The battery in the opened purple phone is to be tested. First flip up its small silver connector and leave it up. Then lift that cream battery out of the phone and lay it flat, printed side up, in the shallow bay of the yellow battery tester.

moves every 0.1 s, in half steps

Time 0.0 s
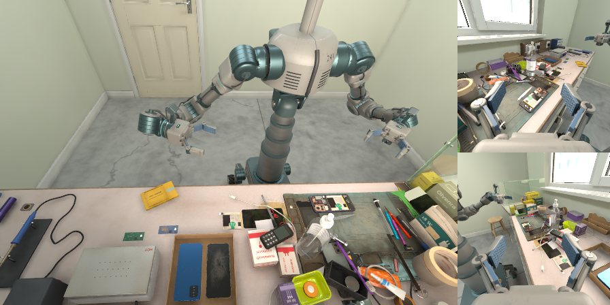C545 R489614376595506469469502405096e460646460 L636624382427507432432498573096e677651493

R500496502 L500498502
B498497499
B494488496
R499498504 B488476492
B482465489
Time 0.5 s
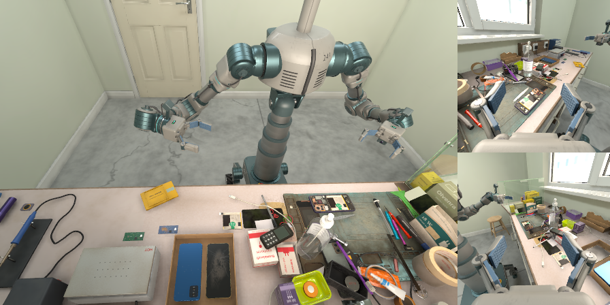C545 R482613380594507468468502405096e455646464 L629625384426506433433498574096e672651494

B477457486
B473450483
B471446482
B471446482
B471449482
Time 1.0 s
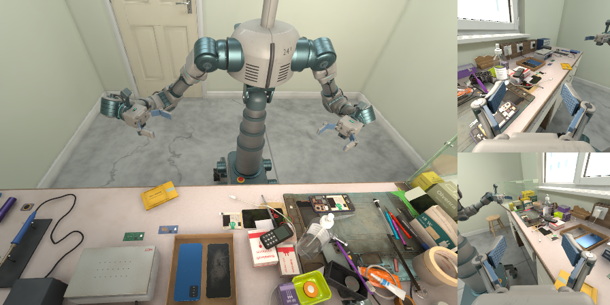C545 R443614397592506462461502408096e425646481 L590624391422507438438499578096e644651497

B473453483
B477459485
B483467488
B488478492
B494489496
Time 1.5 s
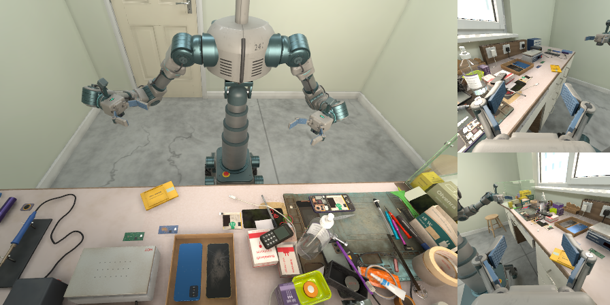C545 R421614410590506458457502410096e405646497 L567624397419507441441499581096e624651502

hold
hold
hold
hold
hold
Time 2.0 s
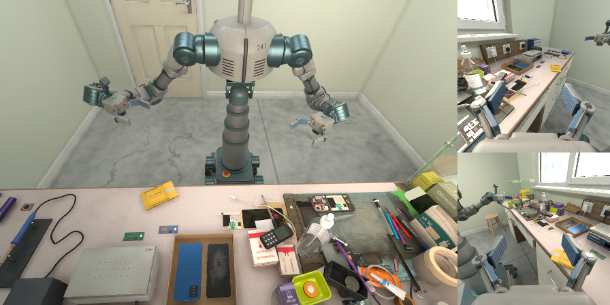C545 R423614410590507458457502410096e404646497 L569625397419506442441498581096e623651502

hold
hold
hold
hold
R512498498502502500460 L504500499502498500488
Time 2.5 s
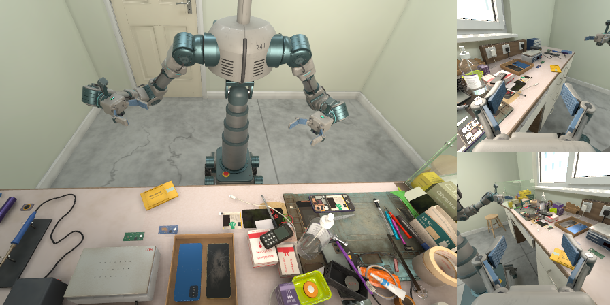C545 R422614409590506457457502410096e404646497 L568624397419507442441498581096e623651502

R523502494504502501460 L507502495506494497500
R541506488508504501460 L511504490509492494500
R558508483512506500460 L516506485513488494500
R573512476516508501461 L519510481519484491500
R586514470521510503500 L523512476523480490500
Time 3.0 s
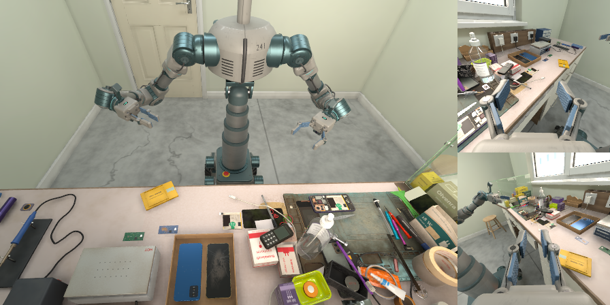C545 R436617404588512454453512413019e405647498 L572627393427520435433492573084e629647500

R596516467523510502500 L524512474524478488500
R600518466525512502500 L526512472526478488500
R600518466523512502500 L526514472526478488500
R600516466523512502500 L526514472526476486500
R598516466525512502500 L526512474526476486500
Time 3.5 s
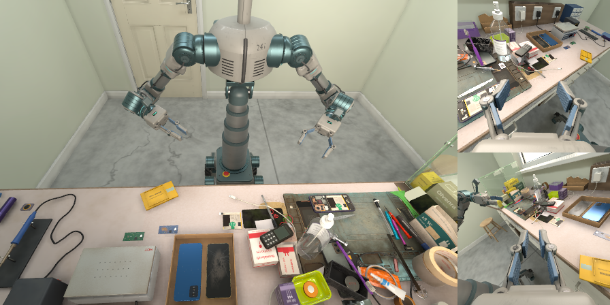C545 R464623393583525450444530423019e401645492 L578631385445545430418485555084e637642490

R598518466523512502500 L526512474526476488500
R598518466523512502500e509514414 L526514474524476488500
R598516466523514502500 L524514474524478488500
R598516466525514502500 L526516474526478488500
R598516466524512500500 L526520474526476488500
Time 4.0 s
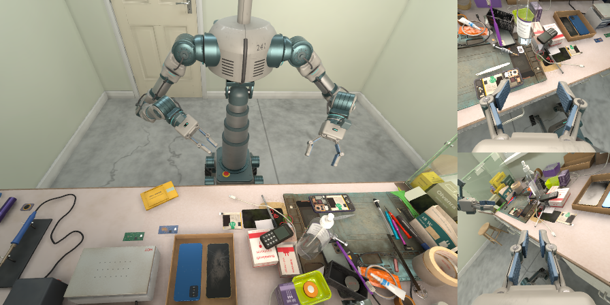C545 R491629383577538448436545438019e406650468 L585637376466567434407485532084e640638474

R600518466522512501500 L525524476526476486500
R598520466523510502500 L525526476526478486500
R596522467525510502500 L525526476526478488500
R598524468525512502500 L523528476524478488500
R598526468523512502500 L523528476524480488500
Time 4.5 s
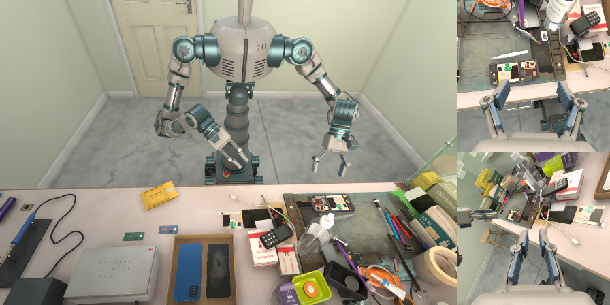C545 R518636373571550451430556456019e432658446 L591645369488585448401492509084e638636458

R596528469523512502500 L521526478524480488500
R594530467523510502500 L515520481521482491500
R594532467523510502500 L512514486515486492500e488490463
R594530469523512502500 L509508491511490494500e498484474
R595530471523512502500 L507504495507494495500e503486483
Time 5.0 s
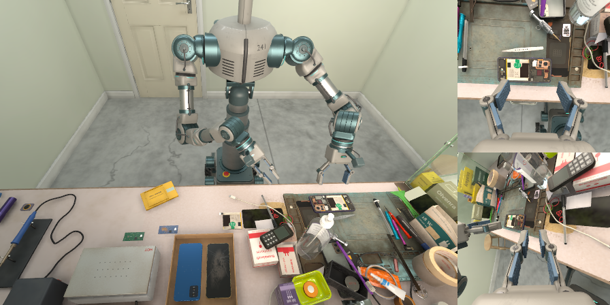C545 R544645363566561456426563476019e458657435 L596651364501593462400499495084e634633447

R593530471523510502500 L502500500e503492491
R587528472521510503500e576468466 L498498502500498500500
R571522477516510501500e546460456
R556518481514508502500e523458454
R538510486510506500500e514466463
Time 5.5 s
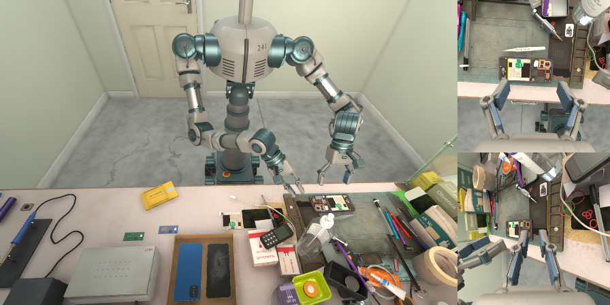C545 R565652356561570462423564493019e474648424 L596651364502593463400500494084e634632446

R525504492506504499500e510478476
R510502498
R500498500
hold
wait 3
R496496503 L496496503
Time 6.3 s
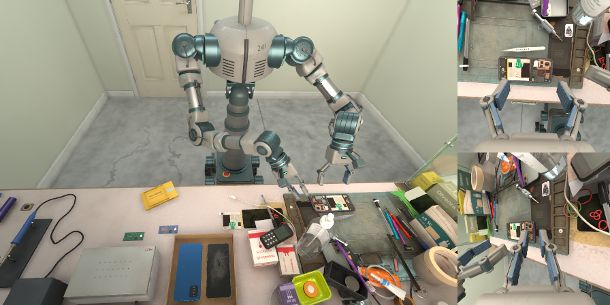C545 R567653355561570463423564495019e475645421 L596651364502593463400500494084e634632446

R494494503 L494494503
L496494503
hold
hold
R506500501500500500480 L502506502
R516506501e506488489 L508518501
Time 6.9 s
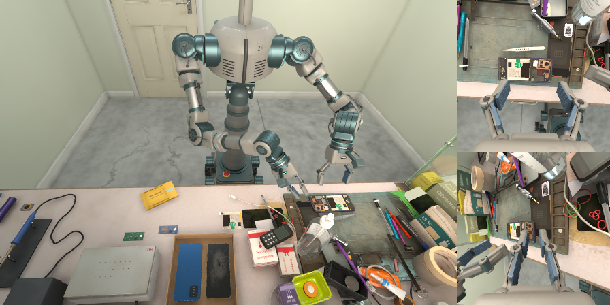C545 R567653355561570463423564496016e475645421 L596652364502593463400500494084e634633446

R531516503e507482483 L518534499
R541524506e513478482 L524548500500502500500
R547526505e517474481 L526556500
R549528504e521468478 L528556500
R550528506e523466478 L522550501
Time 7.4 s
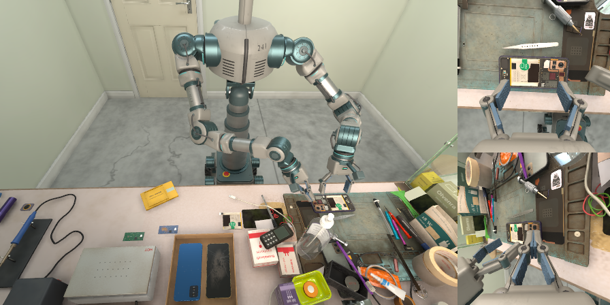C545 R579660355560570463423564496000e479639416 L603666363502593463400500495084e636635453

R547528505e527466480 L516540499
R535526505e524472484 L508528501
R523520504e521482495 L502518502
R511516502 L498510502
R501512504 L496504503
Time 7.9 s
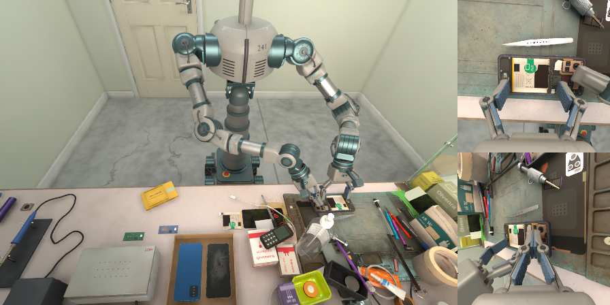C545 R588668355561570463423564496000e484634414 L605673363502593463400500495085e636636456

R496508503
R496504501
hold
R496502501500500500500
hold
hold
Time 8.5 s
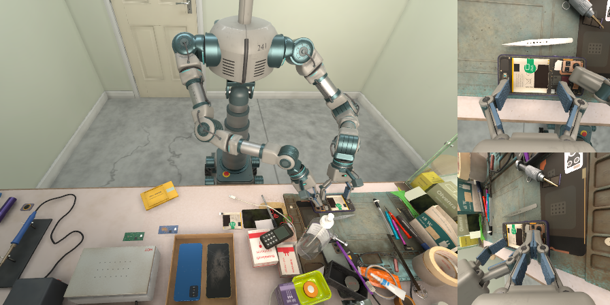C545 R588669356561570463424565495000e484634414 L605673363502593462400500494085e636636456

hold
R496504501
R496506501
hold
R496508501
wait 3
L498504502502500500490
hold
hold
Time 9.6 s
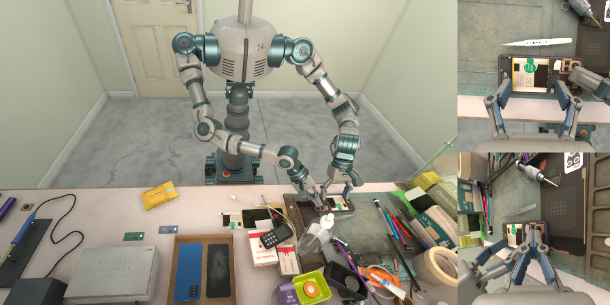C545 R588669356562569463424565495000e484634414 L605673363502593462400500494077e636636455

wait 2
L498510502
L498510502500500500500
L498508502500500502500
L500506502501500504500
L500504502501500506500
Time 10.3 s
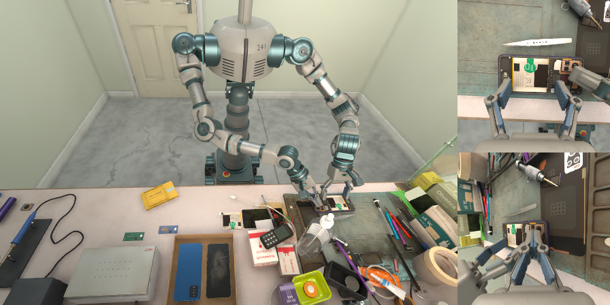C545 R588669356562569463424565495000e484634414 L605673363501593462400499494077e637636456

L500502502501500506500
L498502502501500506500
L498502502501500506500
L498502502501500508500
L498502502
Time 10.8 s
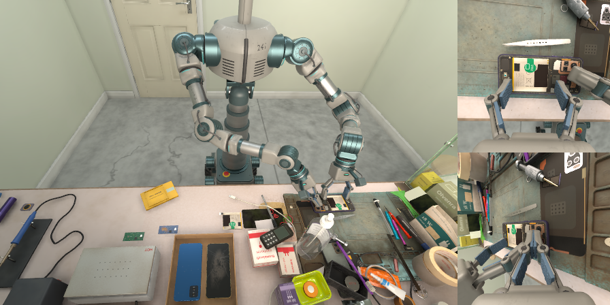C545 R588669356562569463424565495000e484634414 L605672363496593462400494494077e637636457

L498502502501500506500
hold
hold
L498504502500500502508
hold
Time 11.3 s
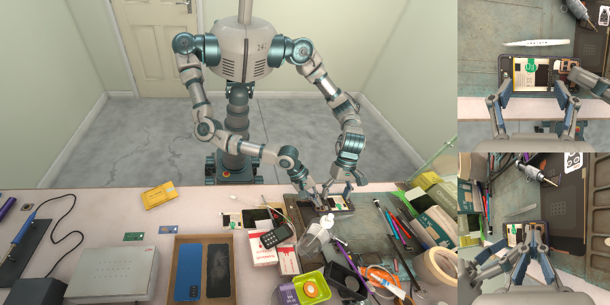C545 R588669356562569463424565495000e484634414 L606672363494592462401492494076e637636457

hold
hold
L498498500499500496500
L496496501500500488500
L496496501501500484500
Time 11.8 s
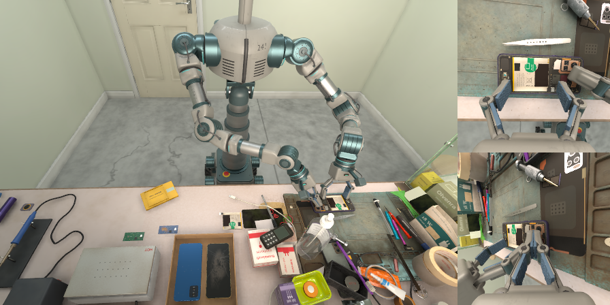C545 R588669356562569463424565495000e484634414 L605673364498593462400496494084e637636457

R496508501 L500498500502500486500
L502498500500500490500
L504498501
L504496501
L504494501
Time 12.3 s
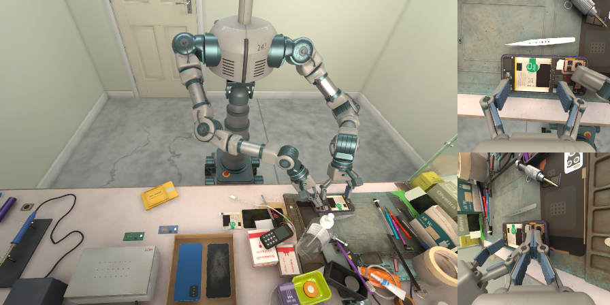C545 R588669356562569463424565495000e484634414 L606673364505593463400503495084e637635455

L502492502
L502492502
L504492501
L506492501
hold
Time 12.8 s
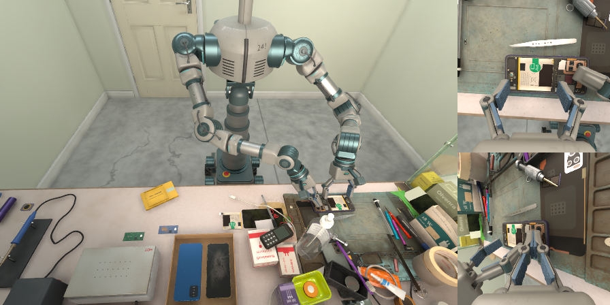C545 R588669356562569463424565495000e484634414 L607671364505593463400503495084e638634456

L500496500
hold
hold
L494494501
L490494502
L488498500
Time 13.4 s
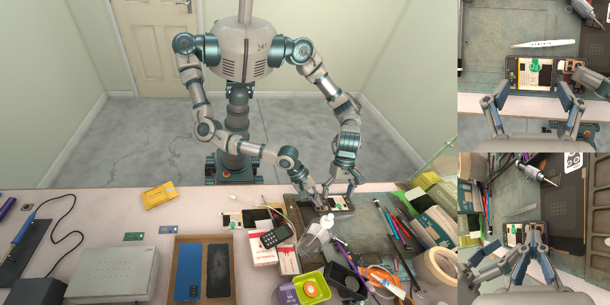C545 R588669356562569463424565495000e484634414 L607671364505593463400503495084e637635455

L488504500501502504500
L492510499
L496514501501500504500
L498514502
L500508500
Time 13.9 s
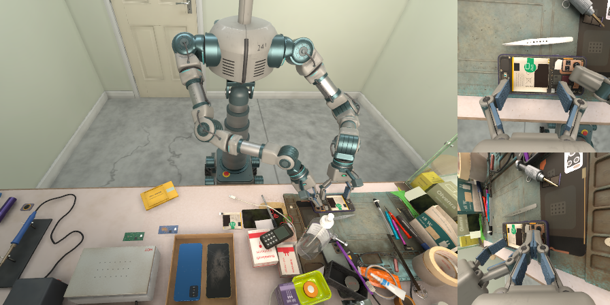C545 R588669356562569463424565495000e484634414 L605673363502593463400500495085e637636456

L500506500
hold
hold
L500506500500500498490
hold
hold
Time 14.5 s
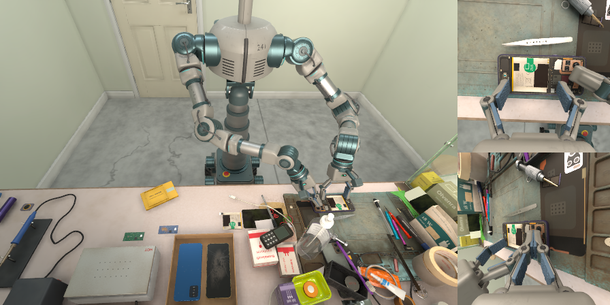C545 R588669356562569463424565495000e484634414 L605673363502593462400500495080e637636456

hold
R496510501
hold
L502512502502500498497
hold
L500512502502500500500
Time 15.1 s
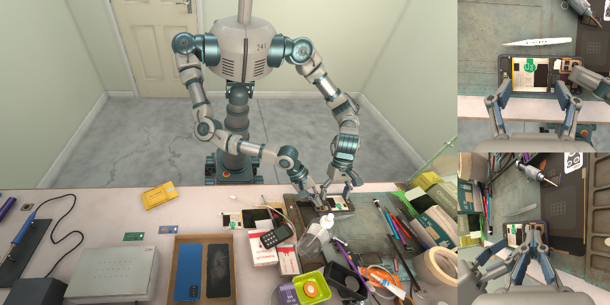C545 R588669356562569463424565495000e484634414 L605673363502593462400500495077e637636456

L502508502500500502500
L502506502500500502500
L502504502501500504500
L502502502501500506500
L502502502501500506500
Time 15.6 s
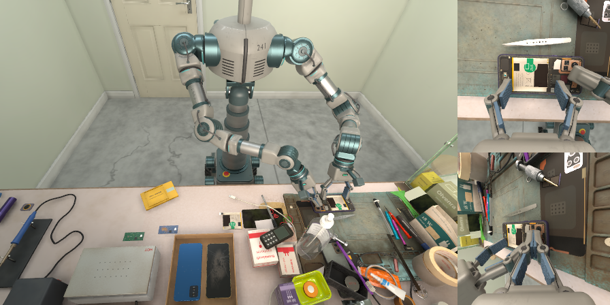C545 R588669356562569463424565495000e484634414 L605673364499593462400497495077e637635456

L502502502501500506500
L500502502499500506500
L500502502499500506500
L500504502501500506500
L500504502
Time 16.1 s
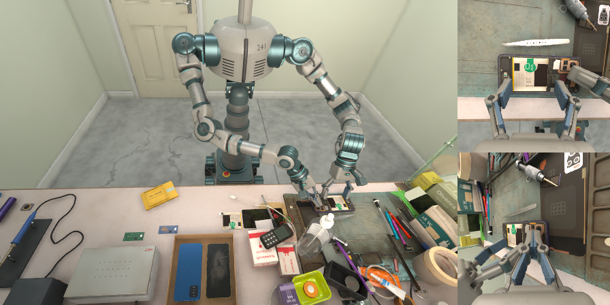C545 R588669356562569463424565495000e484634414 L605672364495592462400492495076e638635457

hold
L500504502500500502508
hold
L500504502
hold
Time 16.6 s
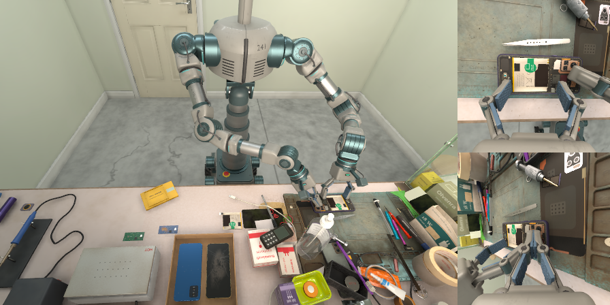C545 R588669356562569463424565495000e484634414 L606673364493592462401491495083e638635458

L498500500501500496500
R496508501 L496498501502500488500
L496496501501500484500
L498498500499500484500
L502498500500498488500
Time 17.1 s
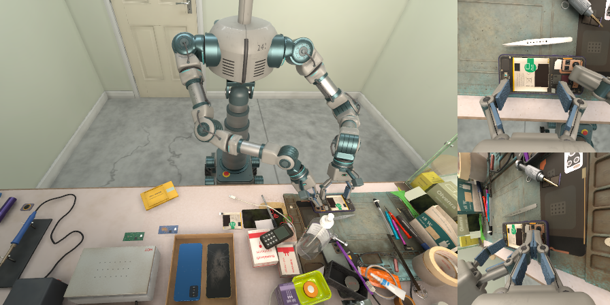C545 R588669356562569463424565495000e484634414 L605673364503593463400502495084e637635455

L504498501
L506498501
L506494501
L504492501
L504492501
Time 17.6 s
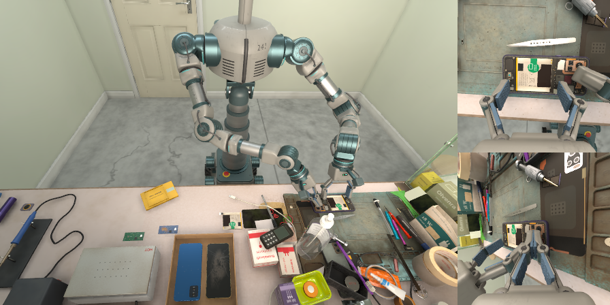C545 R588669356562569463424565495000e484634414 L607672364505593463400504495084e637635455

L504494501
L504492501
hold
L500494500
hold
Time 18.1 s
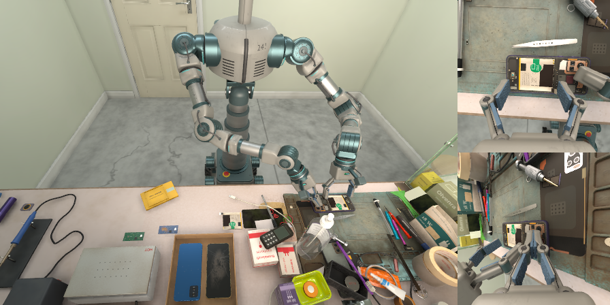C545 R588669356562569463424565495000e484634414 L608671364506593463400504495084e638634455

hold
hold
L496498501
L493496495500502500486
L493496483500502502500
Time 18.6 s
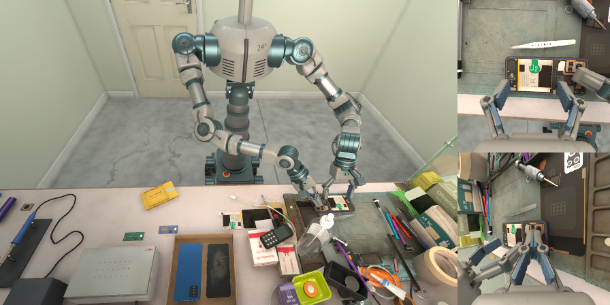C545 R588669356562569463424565495000e484634414 L607671363505593463400504496080e638634455

L497496470501500504500
L503496467499498504500
L504496471499500504500
hold
L499496496
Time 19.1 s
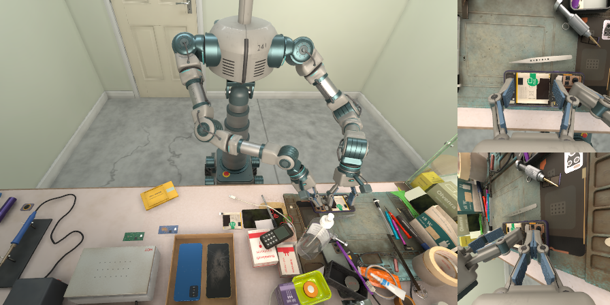C545 R588669356562569463424565495000e484634414 L607671356502593463400500496070e635634450

hold
hold
L498500498500498500500
L499504496
L500506498
L500506498498500502500
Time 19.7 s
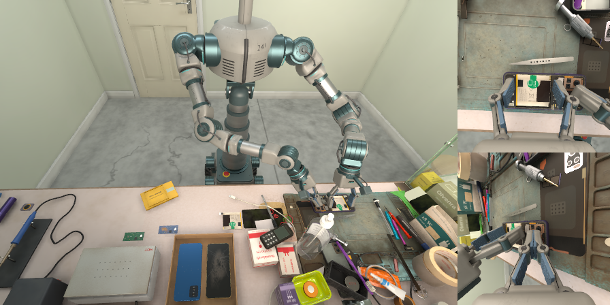C545 R588669356562569463424565495000e484634414 L608672355502593463400500495070e634635449

L498506500
L498506500
L498508500
hold
L498508502502500500492
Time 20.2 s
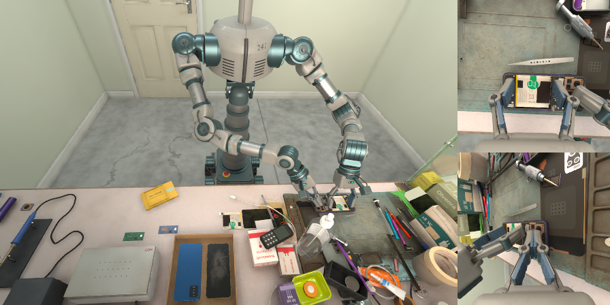C545 R588669356562569463424565495000e484634414 L608672355502592462400500495071e634635450

hold
hold
hold
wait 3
L498514500
L498516500
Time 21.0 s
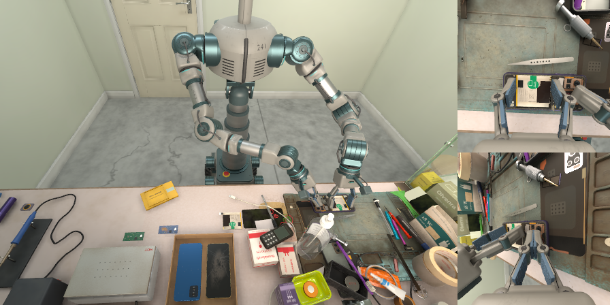C545 R588669356562569462424565495000e484634414 L608672355502593462400500495064e634635449

hold
hold
R496510501 L498502502
L498486502
L498474502
L498468502
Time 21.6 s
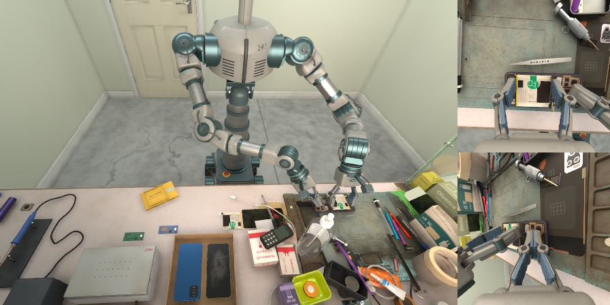C545 R588669356562569463424565495000e484635414 L608669355502593463400500495064e635634449

R496508503 L498476502
L500482500
L500488500
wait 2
R496508501
R496506501 L498496500
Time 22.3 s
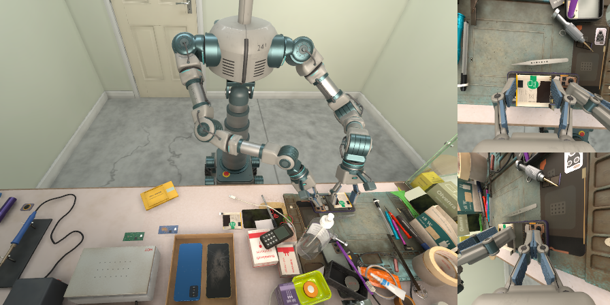C545 R588669356562569463424565495000e484634414 L608666355502593463400500495064e635633448

R488498500 L494490501
R476488500 L488484504500498500500
R457472499 L481472505
R443454501500500502540 L471462507500498500500
R425450502499500504540 L455454511500494500500e482506478
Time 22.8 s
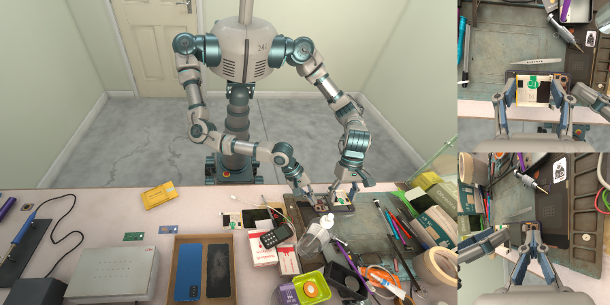C545 R580664355561570463423564496000e476635412 L604661356502593463400499493064e635632446

R411450502499500506540 L441452513500492500500
R401456503499500508540 L428456517500492500500e479498467
R398462506498500511527 L416462519500492500500e490478461
R396466506498500512500 L406468523500490500500e492468453
R396468506500500512500 L401474526500490500500e485464446
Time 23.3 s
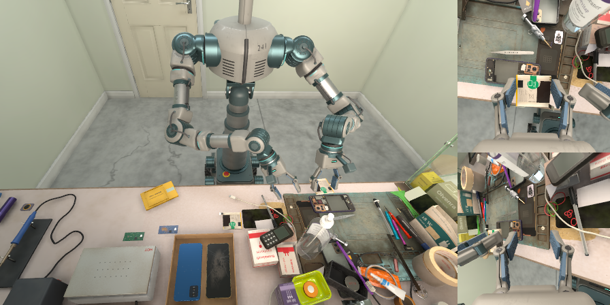C545 R556654356555573461419558495060e453635410 L587651360505593462401499486064e630629437

R396468506500500512500 L397476526502490500500e475464441
R396466508498500512500 L395476527502490502500e466462437
R394466509498500512500 L395476529500490502500e459460434
R396468506500500512500 L397478526500490502500e451458433
R396466506500500512500 L395480525502490502500e440454430
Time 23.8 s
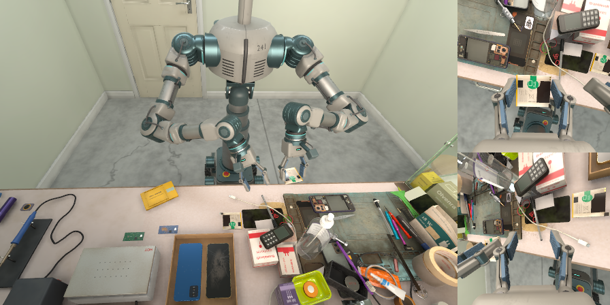C545 R526645359546579459413548494060e432630411 L556645368509592463403500475064e620619419

R396468508498500512500 L392482523502490502500e432448432
R394472509498500512500 L394486521500490500500e425446437
R392474511498500512500 L391490517500490500500e418442440
R393480515498500514500 L391494515500490502500e411440447
R393484515499502516500 L393496513500490502500e406438456
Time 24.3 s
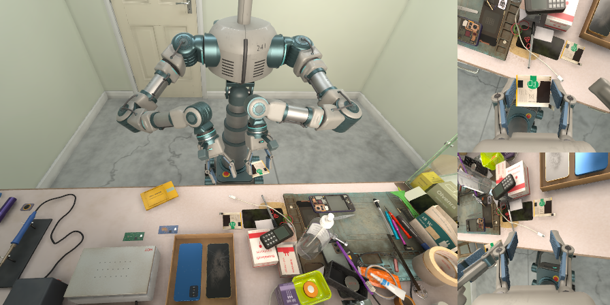C545 R497639361537583457408538493060e410622418 L527643373513592464406500465064e598604402

R393486517499502516500 L393498513500492502500e401438465
R394488519498500514500 L393500513500492502500e397438474
R394490519498500514500 L395500513500492502500e390450485
R394488519497500517500 L394500511500492502500
R396488521497500517500 L398500510501492504500
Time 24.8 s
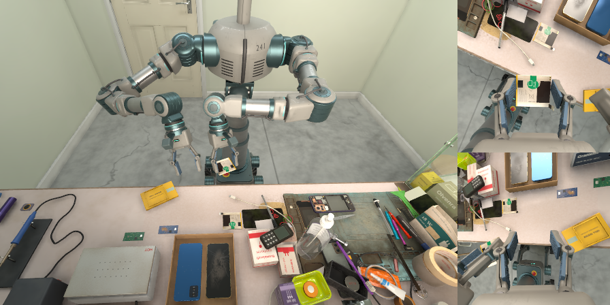C545 R467636366524586454403524493060e391612433 L498643375517592466410501457064e569590397

R398488518499502516500 L405500511501492504500
R398488518499502516500 L419500511500492502500
R396488519497500517500 L434500508500494502500
R398486520497500517500 L455498507
R400486520499502516500 L473498506
